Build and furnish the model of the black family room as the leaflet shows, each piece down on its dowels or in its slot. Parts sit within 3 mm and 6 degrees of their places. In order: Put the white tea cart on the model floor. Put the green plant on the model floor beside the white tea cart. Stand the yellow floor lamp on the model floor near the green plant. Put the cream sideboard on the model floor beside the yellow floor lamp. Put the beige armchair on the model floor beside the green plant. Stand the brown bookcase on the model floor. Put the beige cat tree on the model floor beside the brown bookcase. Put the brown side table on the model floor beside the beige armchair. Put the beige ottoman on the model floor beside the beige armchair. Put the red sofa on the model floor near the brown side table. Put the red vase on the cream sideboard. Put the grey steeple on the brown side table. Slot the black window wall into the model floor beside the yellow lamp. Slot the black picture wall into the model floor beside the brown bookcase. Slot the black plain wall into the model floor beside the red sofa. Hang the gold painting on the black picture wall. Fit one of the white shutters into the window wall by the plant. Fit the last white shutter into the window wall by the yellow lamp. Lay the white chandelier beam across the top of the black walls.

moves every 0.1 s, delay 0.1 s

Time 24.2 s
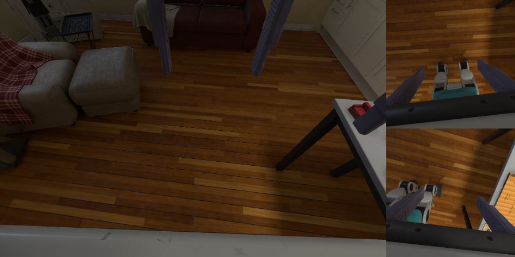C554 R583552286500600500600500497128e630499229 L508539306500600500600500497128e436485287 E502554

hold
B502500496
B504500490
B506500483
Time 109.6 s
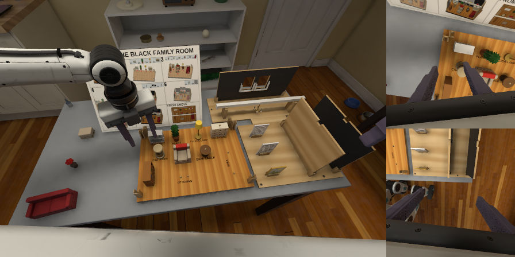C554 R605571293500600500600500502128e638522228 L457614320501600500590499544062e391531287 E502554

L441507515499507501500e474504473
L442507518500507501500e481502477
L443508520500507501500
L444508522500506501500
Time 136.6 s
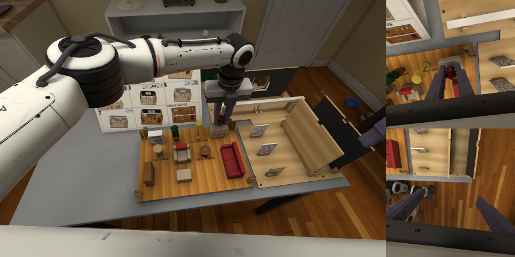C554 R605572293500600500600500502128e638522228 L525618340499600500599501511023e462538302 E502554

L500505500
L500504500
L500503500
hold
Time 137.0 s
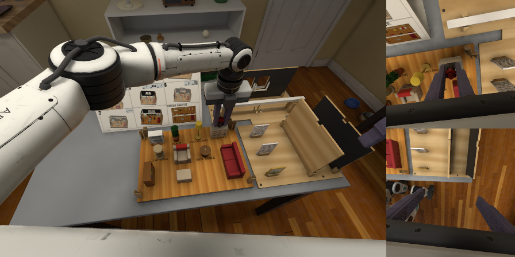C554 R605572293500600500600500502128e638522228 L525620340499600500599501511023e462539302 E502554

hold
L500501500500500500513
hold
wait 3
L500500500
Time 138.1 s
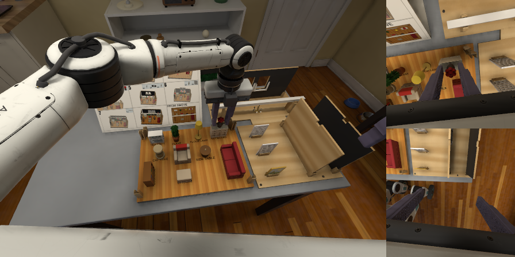C554 R605572293500600500600500502128e638522228 L525616340500600501599500511036e461537302 E502554

L500471500
L500477500
L500486500
L500494500
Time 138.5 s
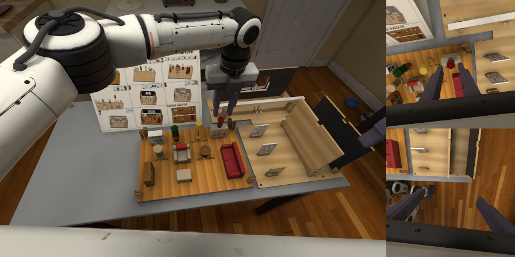C554 R605572293500600500600500502128e638522228 L525603340500600501599500511036e460530302 E502554

hold
hold
hold
B504500505
B514500519
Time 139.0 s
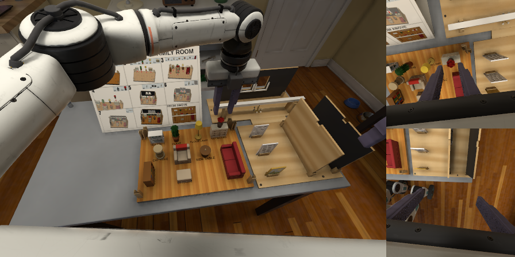C554 R605572293500600500600500502128e638522228 L525603340499600500599501511036e460530302 E502554

L499501502 B525501537
R499501504 L498502503 B533502548
L498501502 B533501547
B525500535
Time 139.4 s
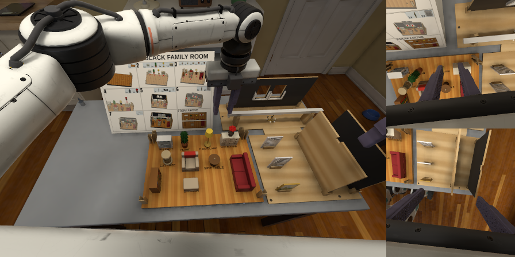C554 R605572293500600500600500503128e638522228 L524603340499600501599501511036e460530302 E502554

B511500517
R501499496 L502499497
hold
hold
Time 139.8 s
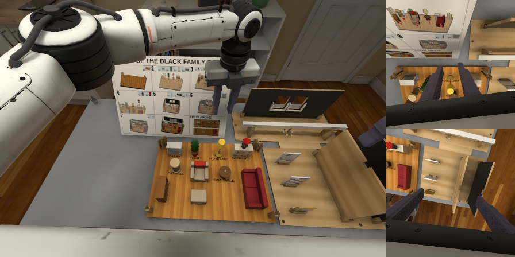C554 R605572293500600499600500502128e638522228 L525603340500600500599500511036e461530302 E502554

hold
hold
hold
L500499500
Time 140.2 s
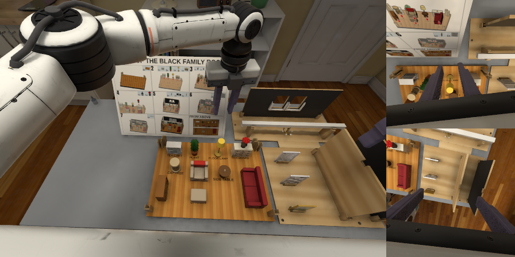C554 R605572293500600500600500503128e638523228 L525603340499600500599501511036e461530302 E502554

hold
hold
L495489500
L487480501501500500500
L474484502502501500500
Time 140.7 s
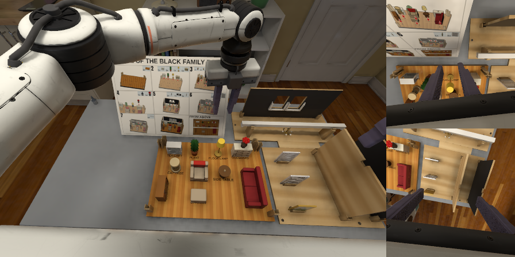C554 R605572293500600500600500502128e638523228 L524601340499600500599501511036e459529302 E502554

L461493503503501500500
L450498504503501500500e449492504
L444499504503501501500e445492499
L441500504504502501500e444494495
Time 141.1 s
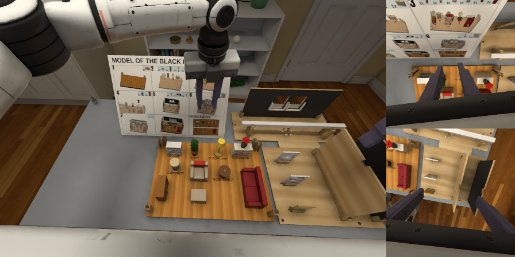C554 R605572293500600500600500502128e638523228 L508596342500600505599500510036e441524304 E502554

L439500505505502501500e442496490
L438500505505502501500e443497485
L439500504506502501500e446498481
L439500505506502501500e448500477
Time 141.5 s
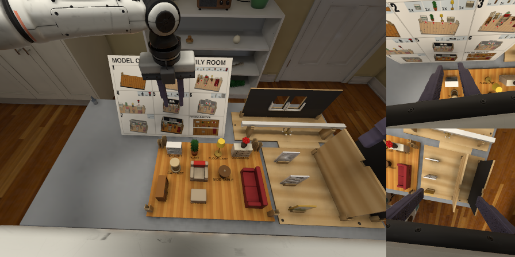C554 R605572293500600500600500503128e638523228 L481596343499599513600500507036e416522300 E502554

L438500505506502501500e449501472
L438500505506502501500e453502469
L439499505506502501500
L439500506506502500500
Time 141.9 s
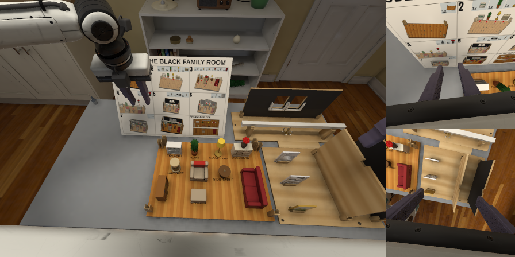C554 R605572293500600500600500502128e638523228 L454596345499597523600500504036e393523287 E502554

L439502508507502500500
L440504511507502501500
L441507515506501501500e478508470
L444511521506501500500e485506477
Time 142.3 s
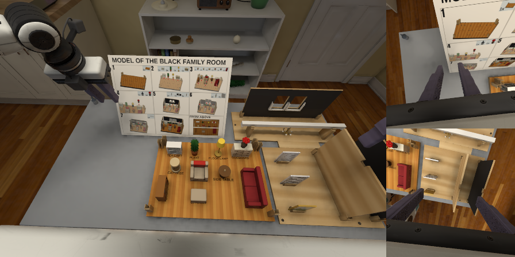C554 R605572293500600500600500502128e638523228 L427597349500594533600500500036e377527271 E502554

L447515526507502500500
L451519531506502500500
L455523535506501500500
L460525538506501500500
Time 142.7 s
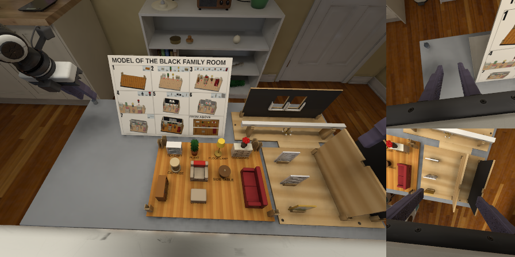C554 R605572293500600500600500503128e638523228 L403603360501591541600500498036e372531264 E502554

L465525538505501500500
L470524534505501501500
L476524528504501501500
L485525518
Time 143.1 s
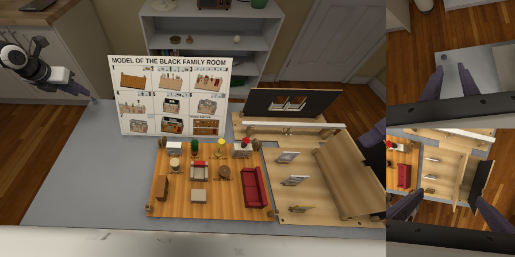C554 R605572293500600500600500502128e638523228 L387614375502588548600500495036e376537270 E502554

L494523510e510509512
L500514504501500500500
hold
L501501500
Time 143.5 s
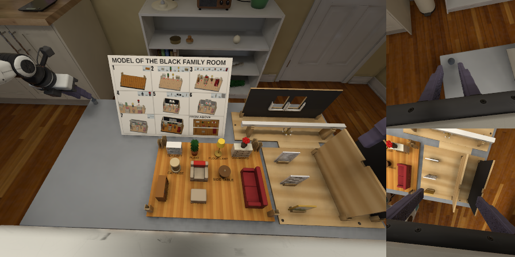C554 R605572293500600500600500502128e638523228 L382623380502587549600500495036e380541275 E502554

hold
L501502502
L502509507
L502518512501499500500
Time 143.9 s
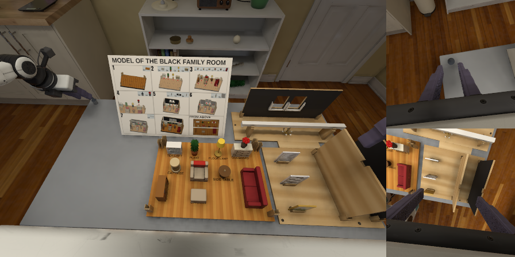C554 R605572293500600500600500502128e638523228 L382624380502587550600500495036e380542276 E502554

L502524514
L501524514
L501521513500500500500
L500516510
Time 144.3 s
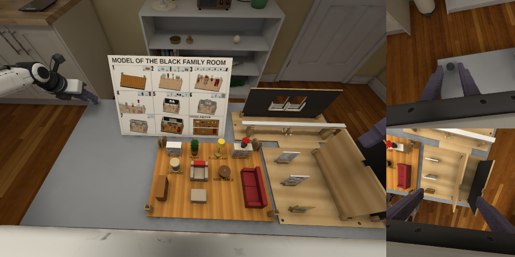C554 R605572293500600500600500502128e638523228 L383634387502587550600500495036e390550284 E502554

L500509505
hold
hold
L500500500500500500480
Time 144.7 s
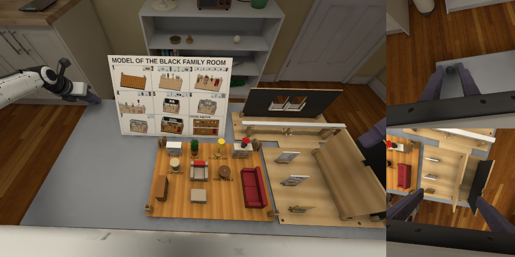C554 R605572293500600500600500503128e638523228 L383638389502587550600500495036e393553285 E502554

hold
hold
hold
hold
hold
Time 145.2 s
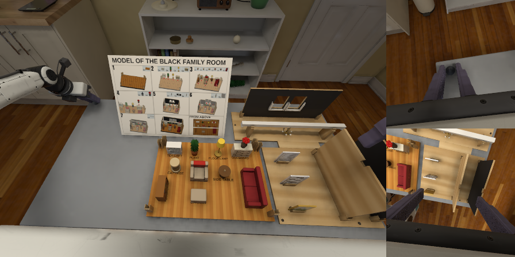C554 R605572293500600500600500502128e638523228 L383638389502587550600500495021e393553286 E502554

hold
hold
L500487499
L502474497
L507470490500502500500
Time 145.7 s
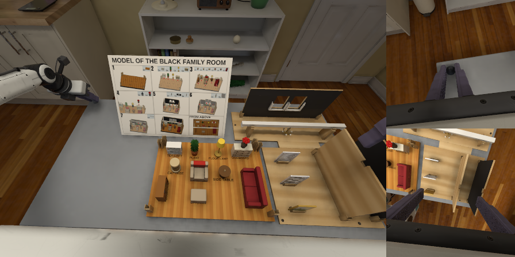C554 R605572293500600500600500502128e638523227 L383634388502586550600500496020e392551285 E502554

L514476481500504500500e475476481
L520483471500506499500
L526488463499508499500
L532491457499510499500
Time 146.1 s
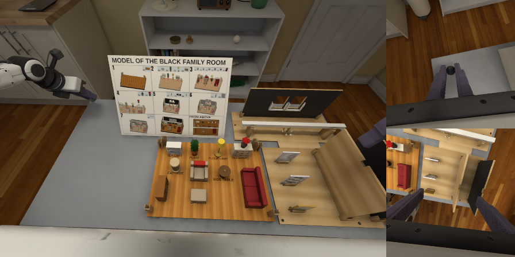C554 R605572293500600500600500502128e638523228 L392624376506586550599500487020e378540273 E502554

L536493452500511500500
L537493449500512500500
L537493449499514499500
L537493449499515499500
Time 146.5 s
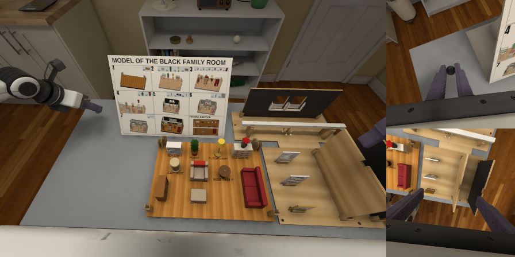C554 R605572293500600500600500502128e638523228 L406621358513586549596501473020e371538261 E502554

L538493449499515499500
L539494450499515500500
L540494451499515500500
L543494454499516499500
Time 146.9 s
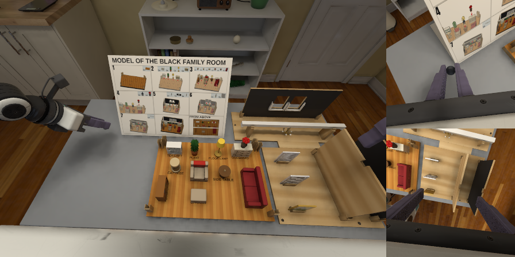C554 R605572293500600500600500502128e638523228 L423618336523586545588501452020e366537248 E502554

L547495458499517499500
L551497462499516500500e501498509
L555497467500516500500e505498520
L557497473500516500500
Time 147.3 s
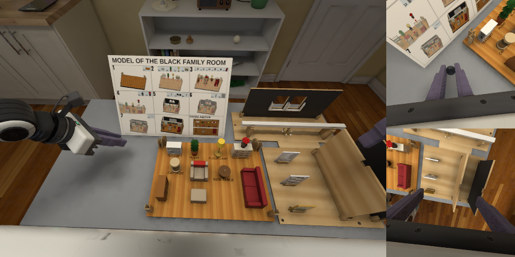C554 R605572293500600500600500502128e638523228 L444615318534586537574500433020e365536246 E502554

L559499477499516500500
L561499483499516499500
L561500487500515499500
L561500488500514500500e535503553
